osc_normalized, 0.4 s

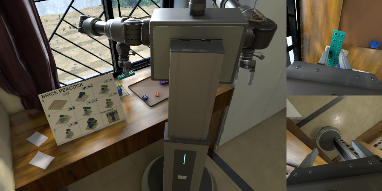R 251 -313 217, -35 1 -94, -87 -37 33, 110. L 413 422 114, 0 0 -100, -77 -64 0, 30. Base. Camera -810 65 924, 77 15 -63, 15 -99 -5

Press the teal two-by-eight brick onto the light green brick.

[0.000, 0.000, 0.000, 0.000, 0.000, 0.000, -1.00, -0.256, 0.361, -0.086, -0.003, -0.002, -0.019, 1.00, 0.000, 0.000, 0.000]
